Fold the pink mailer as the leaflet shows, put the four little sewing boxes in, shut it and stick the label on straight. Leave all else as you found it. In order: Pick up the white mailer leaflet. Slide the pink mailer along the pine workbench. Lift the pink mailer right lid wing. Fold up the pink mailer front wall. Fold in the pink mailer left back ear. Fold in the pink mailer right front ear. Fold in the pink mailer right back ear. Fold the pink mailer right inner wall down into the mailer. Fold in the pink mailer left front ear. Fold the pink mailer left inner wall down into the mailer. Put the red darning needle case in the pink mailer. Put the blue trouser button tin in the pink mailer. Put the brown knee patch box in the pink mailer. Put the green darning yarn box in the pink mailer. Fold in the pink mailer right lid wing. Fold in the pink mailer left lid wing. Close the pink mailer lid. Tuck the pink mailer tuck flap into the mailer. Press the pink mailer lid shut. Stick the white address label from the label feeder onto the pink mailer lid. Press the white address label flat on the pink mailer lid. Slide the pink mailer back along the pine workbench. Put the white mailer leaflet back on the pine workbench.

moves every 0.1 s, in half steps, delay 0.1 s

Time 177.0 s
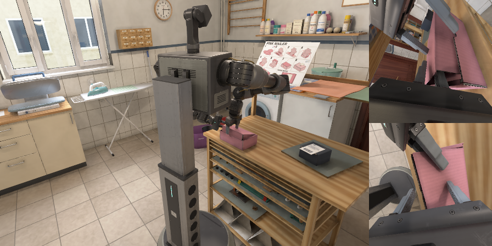C523 R576664587497596529583485555080e633577546 L578664601590526464469595492013e469611650

L495498503
L476492510
L453484519
L440478524e449468524
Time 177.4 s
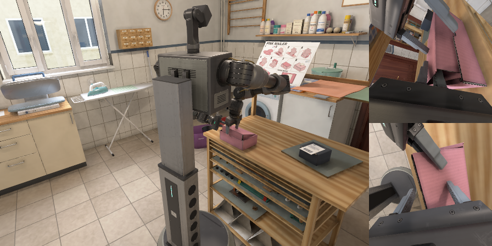C523 R576664587497596530582485555080e633577546 L575663602590526464469595492013e465609652

R498506497497500502500 L440472524499500498503
R495520496489500513500 L448462522
R493536492482500525500 L454452521499500498506
R495534496486500523500e512518474 L461444516
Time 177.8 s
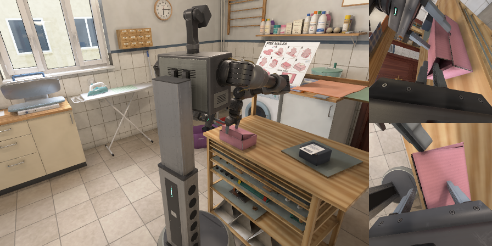C523 R575667586490597524583495555080e634579543 L563655608590525464470595492020e454601656

R501508495 L471446510499500503500
R512466488503498498500 L494460501497496514500
R525436476509496492495 L517478490495490526496
R548444455518492487500 L532486483495486535500
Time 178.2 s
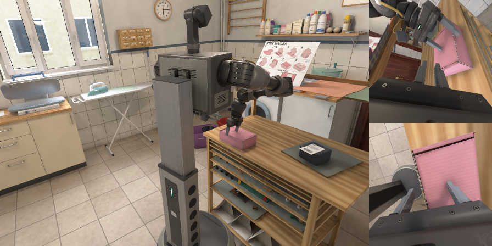C523 R576665585487596523583497556080e637575540 L560648609589531466464593490020e451595660

R569474436526490482491 L537490480495486538495
R580496424529488478500e557514377 L539490479495486538500
R577500426529488478496e553526347 L536490478495486538500e587470525
R567500432527490479500e541540319 L529488483495486535500e593462523
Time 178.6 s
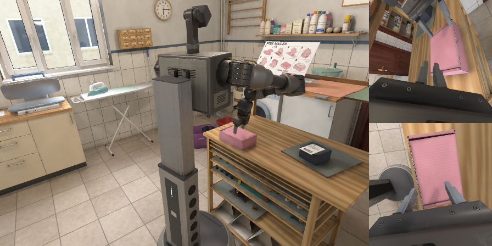C523 R590659572498592539577477560066e649576517 L567645605581552473443580482014e465591664

R559500439525492480500e521548297 L524490486497488530500e596458520
R556500441524492481496 L522490487496488528496e598452516
R558498445523492484500 L521490485496488528500e604448510
R559498443523492484496 L524490486496488528500
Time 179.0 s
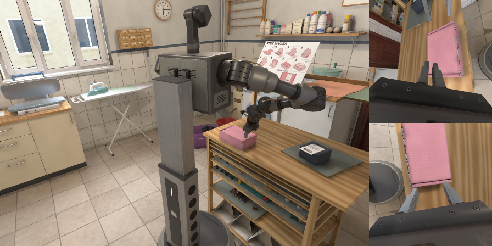C523 R603659558507583555568456559062e649585477 L573643601570568478428564473010e484583667

R566496439528490481500 L526490485495488531500
R571496436531490477496 L527490484495488535500
R579496429532490476500 L529486483495486538500
R578496428534488475496 L528486481496484540497
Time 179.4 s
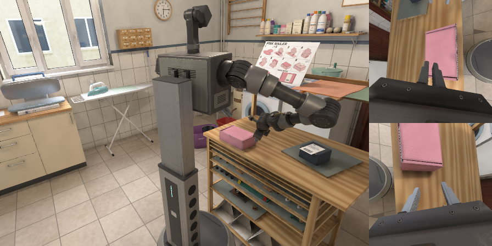C523 R615659547513573568558439554054e640582447 L577641598557580481420549466010e509568664

R579496425534488475500 L528486481496484540500
R574494425532488476495 L528486481495484538490
R573494424532490476500 L527484479495484538500
R570496426531490477496e489484478 L525484480495486538500
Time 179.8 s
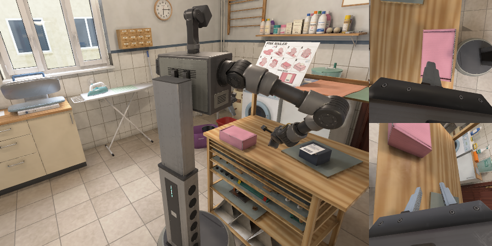C523 R632658529518550584539418541045e635574434 L584638594533593484414522454000e528556654

R571498425531490477500 L527482479495486538500
R572498426531488477496 L527484479495486535500
R570508423531488477500 L521488485497490525500
R571514425531490477496 L509494492498494513500
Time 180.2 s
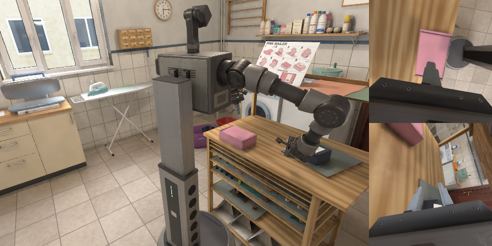C523 R645657515517532593524407527037e633577433 L589635590513598483416502446000e540550644

R560518436525492480500
R544518453520492483500
R536516462518494487500e445600517
R535516470518496487497e427616525
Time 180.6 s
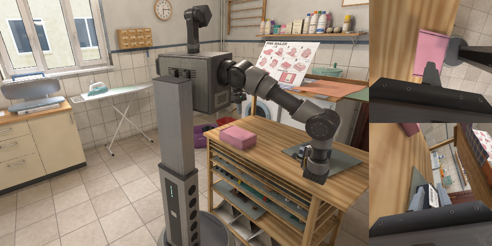C523 R657661502512512599508401511033e626595436 L589634590511598483417499445000e540550643

R537514485516496488500e421622543
R535518500513498490500
R535518507510500494500e450590572
R522514506508502498500e470558555
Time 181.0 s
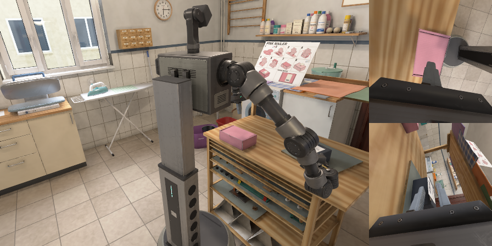C523 R664664500509503600500400503030e612616447 L589634590511598483417499445000e540550643

R511504503e489524528
Re496506509
hold
hold
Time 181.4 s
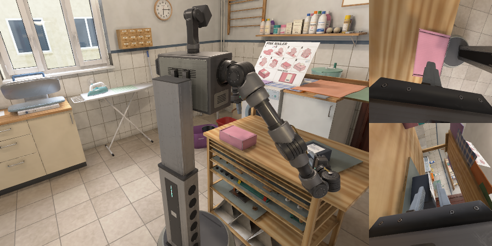C523 R665665499510501599500400501030e611619450 L589634590511598483417499445000e540550643

L500500500
hold
R499500503 L498498501
R499500503 L498498501
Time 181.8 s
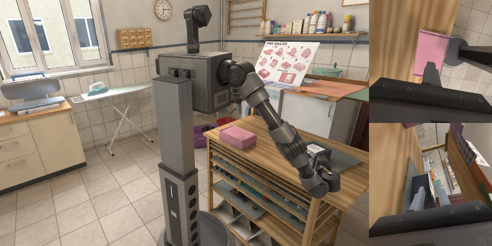C523 R666665500510501599500400501030e611619450 L589634590511598483417499445000e540550643

R499500503
hold
hold
R507504519
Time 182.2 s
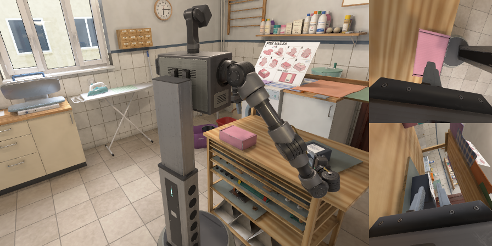C523 R666665500510500599500400501030e611619451 L589634590511598483417499445000e540550643

R512506539501498502500
R512504551
R508502544
R503500528e509500511
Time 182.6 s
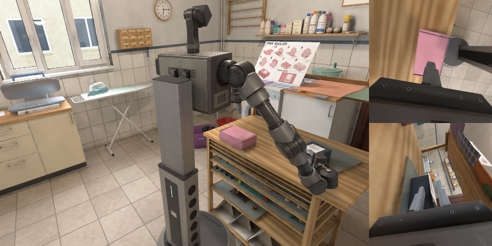C523 R668666509510500600501400500030e613621457 L589634590511598483417499445000e540550643

hold
hold
R499500498499500498470
R500500500
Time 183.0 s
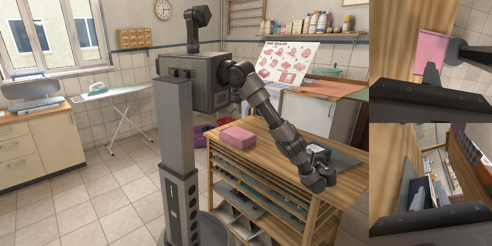C523 R668666510510500600500400500030e614620457 L589634590511598483417499445000e540550643

R501500502500500500500
hold
hold
hold
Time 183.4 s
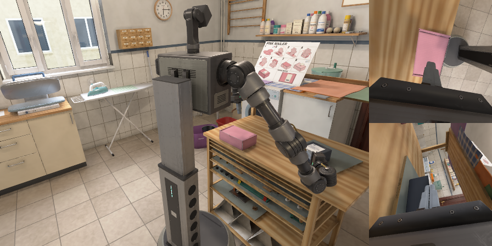C523 R668666510510500600500400500000e614620457 L589634590511598483417499445000e540550643

hold
R499496503494500510500e514482485
R499490503491500520500e535460470
R500484504489500525500e555434460
R501482502489500525500e565416457
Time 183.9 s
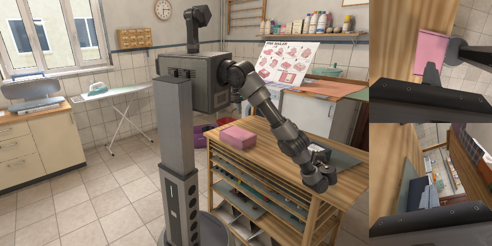C523 R668664510510505599510401504000e620613452 L589634590511598483417499445000e540550643

R502482499488500523500e560410457
R501484497487500522500e550416459
R495476496e533428462
R490464494499498503500e521440464
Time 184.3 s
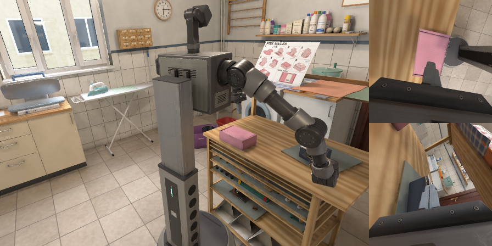C523 R668660511509514599524404511000e630596444 L589634590511598482417499445000e540550643

R474458504506498490500e512452469
R456458519508496479500e508462474
R435470539508496479500e504472484
R418486554507494484500
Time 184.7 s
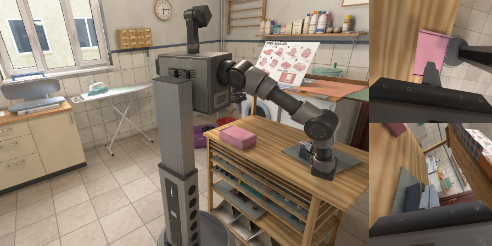C523 R662653512509509599515401508000e632588438 L589634590511598483417499445000e540550643

R409498562503494489500
R407502563502494492500
R409502562502494492500
R408504564502494492500
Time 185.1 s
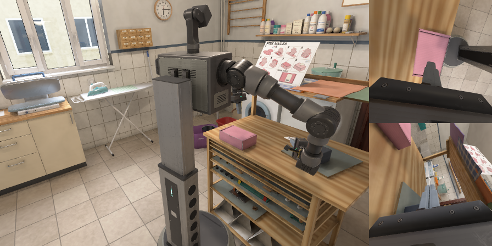C523 R642653526505506600506400505000e632588439 L589634590511598483417499445000e540550643

R408502564502494492500
R408502564503494493500e501528529
R409504566501494495500
R413506568502494496500
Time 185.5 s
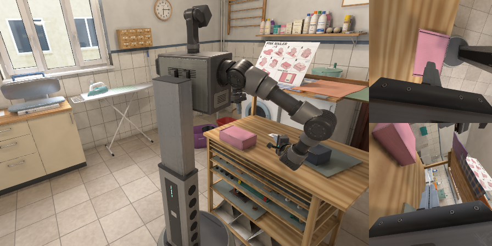C523 R626653538502504600502400504000e632594445 L589634590511598483417499445000e540550643

R414508570502494499500
R417508571502494499500
R416508574502494499500
R418508573502494499500e484552556
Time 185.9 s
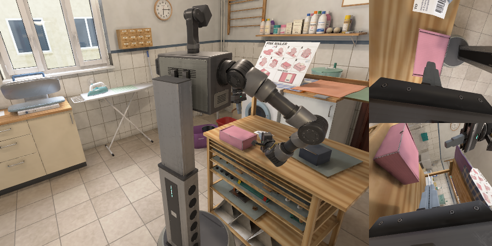C523 R608655553499503600500400503000e629604453 L589634590511598483417499445000e540550643

R418510573503494501500e481554562
R419508574503494501500
R419508574
R419508572500496500500
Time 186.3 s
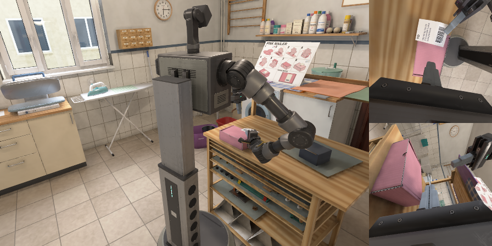C523 R592657568495501600500400501000e624615465 L589634590511598483417499445000e540550643

R440506552500496500500
R472504524
hold
hold
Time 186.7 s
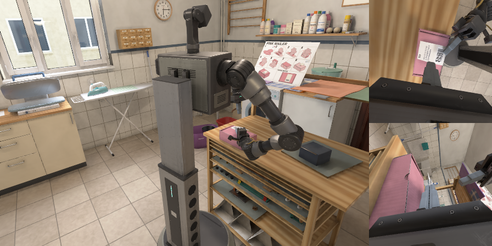C523 R582658577493501600500400501000e621620471 L589634590511598483417499445000e540550643

hold
hold
hold
R497500499
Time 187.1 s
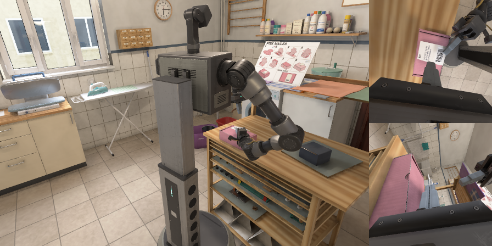C523 R582658576493501600500400501000e621620471 L589634590511598483417499445000e540550643

hold
hold
hold
hold
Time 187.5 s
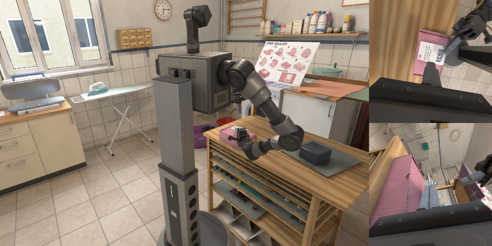C523 R582658576493501600500400501000e621620471 L589634590511598483417499445000e540550643

R502520499495496508500 L511540498508500505514
R504536500490494515500 L521582497516498511525e546536440
R504534500486496523500 L526606494521498515500e559550416
R504518500482500525500 L527604495522498513521e554550412
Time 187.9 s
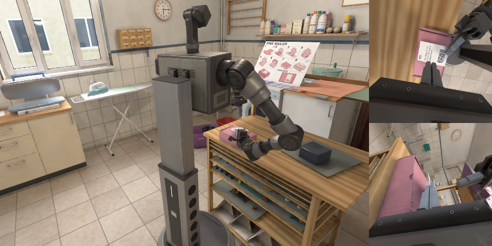C523 R582662576490504599507400505000e621620471 L592645590506599489417499444016e548556633

R502508499480500526500 L520604495517498509500
R497506499480500526500e522484501 L511598498510498506500
R496506500480500528500 L503564501507498503500
R496506500480500526500 L499528503503500501500
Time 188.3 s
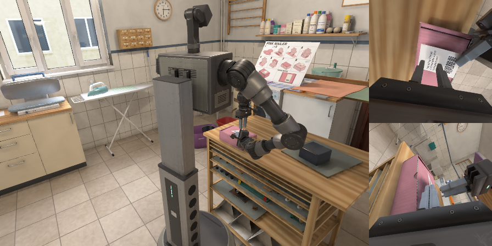C523 R582665576489515598525405518000e625617471 L595665589499600499418499443030e553567621

R500502500489500516500 L501510502
L499514498
L499516498
R500500500500500500514 L500516500
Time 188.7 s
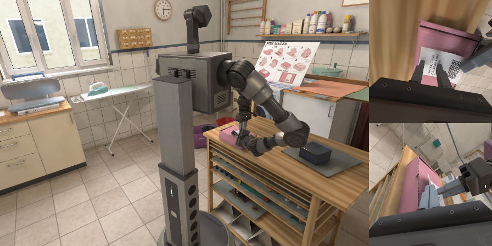C523 R582665576487521597535409524000e626616471 L596668589499600500418499443030e553569620

R500500500500500500513
hold
L500508500
L500508500
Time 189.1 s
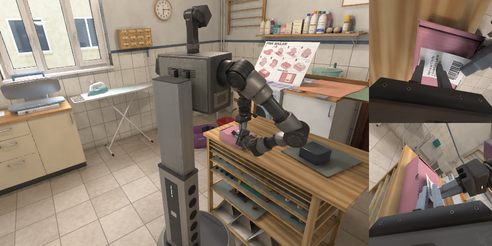C523 R582665576487521597535409524013e626616471 L596669589499600500418499443030e553569620

R500496500 L500516500
R501494502 L500524500
R495492496 L498526501
R488490491
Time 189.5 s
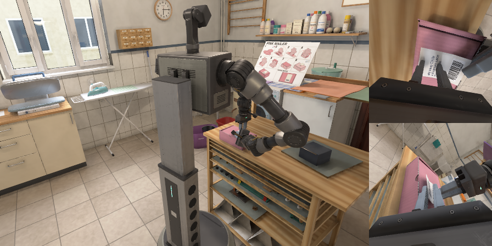C523 R582664576487521597534409524013e626615470 L596669589501600501418501443030e553569619

R483490487
R481488484498500501509
R477478462
R474464441500498500517 L497522499
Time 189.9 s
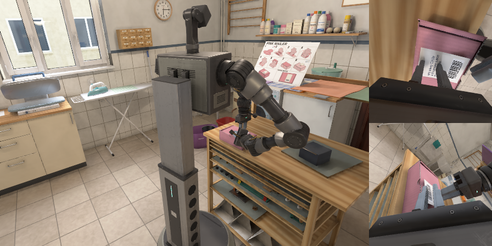C523 R577661571487522597534409525020e625615466 L596669589501600501418501443030e553569620

R471458429e500480446 L497500499
R474460434e497480453 L495478496
R483474459 L479474485
R490488483 L458480472
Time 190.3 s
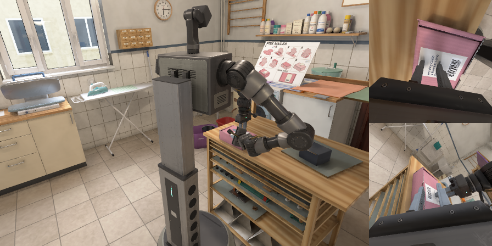C523 R572653558486522597534410525030e625611457 L595666588500600500418500443030e553567621

L447500466
L456512470
L474520483
L491522493
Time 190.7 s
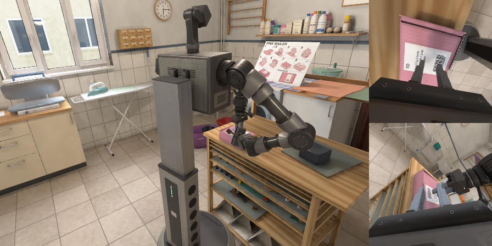C523 R571653558486521597534409525030e625611457 L586667583500600500418500443030e551570623

L500520500
R500500500 L500518500
L498514501
hold
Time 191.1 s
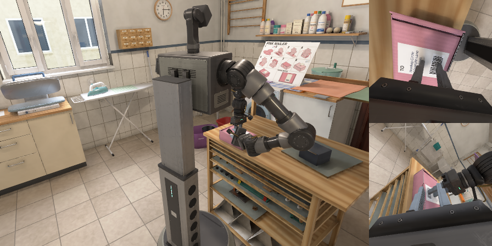C523 R571653558486521597534409525030e625611457 L586669582500600500418500443030e551571622

L498514501
hold
hold
hold
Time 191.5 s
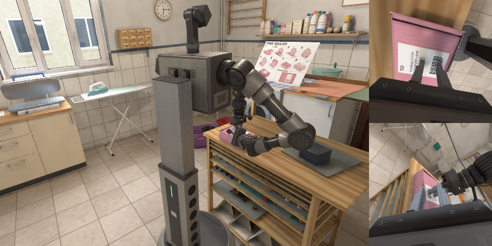C523 R571653558486521597534409525030e625611457 L586669582500600500418501443030e551571622

L498470504497498502508e499474514
L496428512495492499510e494448536
L493416527490484492500e471446569
R498500501499500498504 L482436541486474488509e447468590
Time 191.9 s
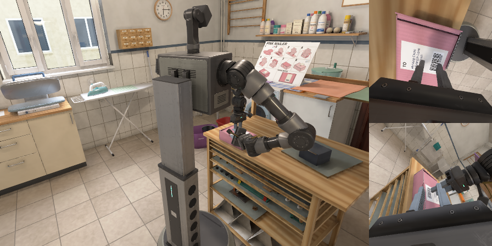C523 R572653558486521597534409525030e625611456 L585659585503600497421501439040e549564630

R491506505493498492500 L479458550481470484500
R489512509488496484508 L479470555481468484500
R488516512484494481500 L482476552481468484500
R490518511484492481504 L483482550481470484500
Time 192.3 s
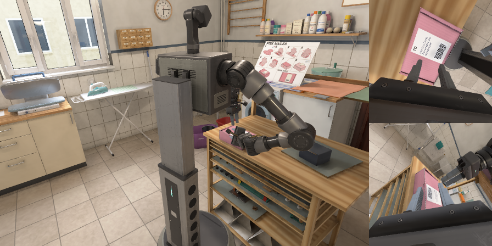C523 R570655559486529595526409532038e625612458 L581651595516598487436500423042e534563648

R492516510484492481500 L483482550481470484500
R491516508483492480505 L481482551483468482503
R489516509483492480500 L480480552482468481500
R489516509483492480504 L480482552482468481500
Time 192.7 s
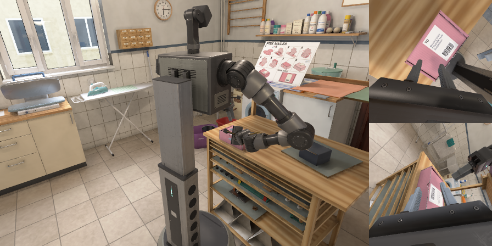C523 R568658561486542590511411543047e626613462 L578647605532593480455496411045e514566662

R490516511483494480500 L481482553481470484500
R492516510483494480504e497512530 L483480554483470482500e398510536
R491518508483492480500e496512533 L482480552483470482500
R492518507483492480504e495514531 L482480552482468481500
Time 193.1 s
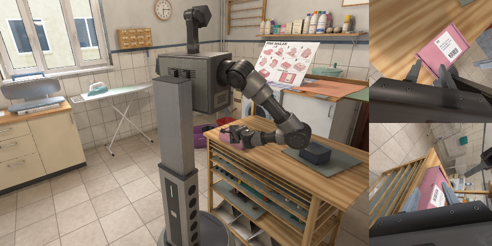C523 R566662563488554583496416554055e625615468 L574643616547585477474489404045e493569669

R493518509483492480500e491516528 L482482552482468481500
R494516510486494480505e490516529 L482480555483470482500
R496518512485494479500e487518533 L482480555483470482500
R497520511483492480504e486518534 L482480555480468482503
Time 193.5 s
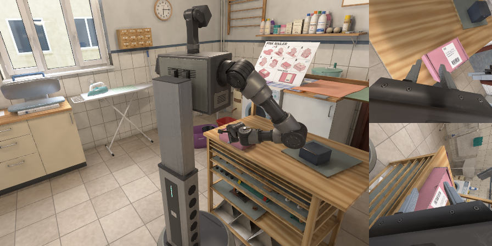C523 R565666565493564576482424562064e623619474 L570639628562575479493478403045e474572671

R498520513483492480500e487518536 L482480555480468482500
R498520513483494480504 L481480558483468482500
R499520514483494480500 L480478556483470482500
R502522515483494480504 L480480556483470482500
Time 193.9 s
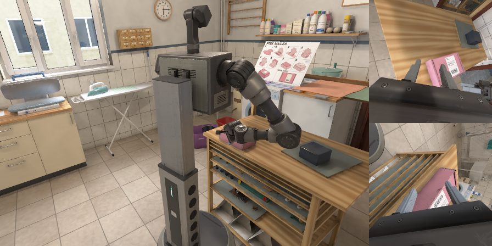C523 R565669567498572569470434568072e620622481 L567636638573566484509467406048e457574670

R505524516483492480500 L481480558482468481500
R505522516484492481504 L480480556482468481500
R506522518483492480500 L479478559483468482500
R503522517483494480505 L481478558483468482503
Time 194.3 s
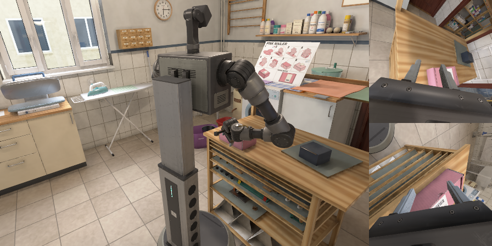C523 R566674571505579560458447573080e617625489 L563632649584554494524453415048e445575667

R505524516483494480500 L479480559483468482500
R506522515484494481500 L479482555484470481500
R503514510490496487500 L487488533490482487500
L496496512
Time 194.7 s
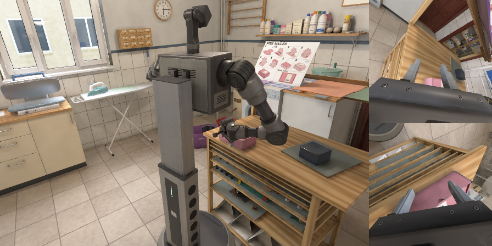C523 R567678574513585552448462576085e615626499 L559628661590544506534440428051e437575664

R502500499
hold
hold
hold
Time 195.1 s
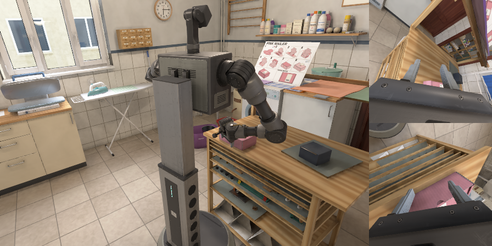C523 R567678574514585551447463576085e615625500 L559627661590543507534439429051e437576664

hold
hold
hold
hold
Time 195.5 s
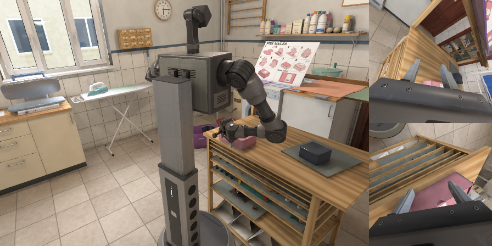C523 R567678574514585551447463576085e615625500 L559627661590543507534439429051e437576664

hold
L501498497
hold
hold
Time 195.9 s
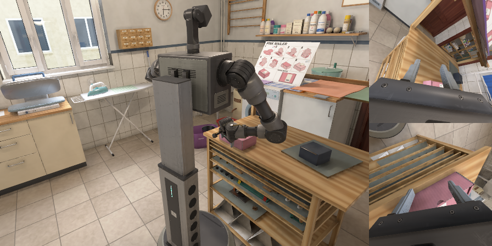C523 R567678574514585551447463576085e615625500 L559627661590543507534439429051e437576664

hold
R512500512
R523500523
R530502524
R533500524
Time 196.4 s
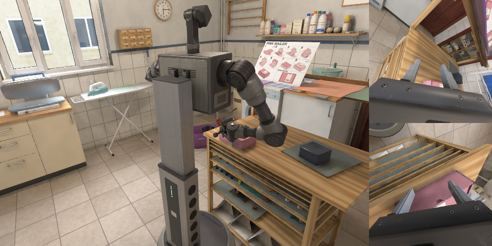C523 R570679577514585551447463577085e609630489 L559627661590543507534439429051e437576664

R549498536e444526449
R567498546e437526468
R577500552e436526494
R578502553e444522519
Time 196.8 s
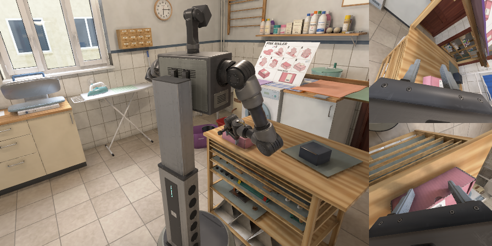C523 R582679586514585551447463577085e596636483 L559627661590543507534439428051e437575664

R580500552e464514538
R580498552e483506550
R579498555e500500558
R581498557e514494562
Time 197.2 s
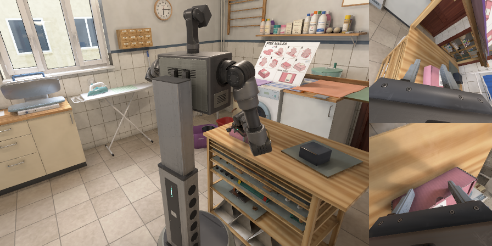C523 R598679596514585551447463576085e591638493 L559627661590543507534439428051e437576664

R579500555e523488561 Le504494502
R578498553
R576498553
R577498554
